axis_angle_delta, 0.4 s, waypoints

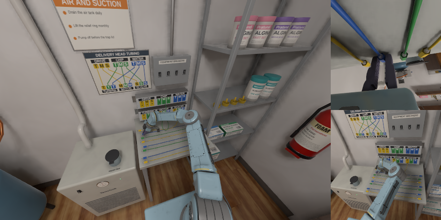R 684 149 17, 0 54 -84, -100 0 0, 13. Camera 24 160 736, 77 -23 -59, -29 -96 0

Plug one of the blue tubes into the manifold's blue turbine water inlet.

position: 0.1 -1.7 6.5; rotation: -0.18 0.04 -0.98 15.3; gripper: 0.0
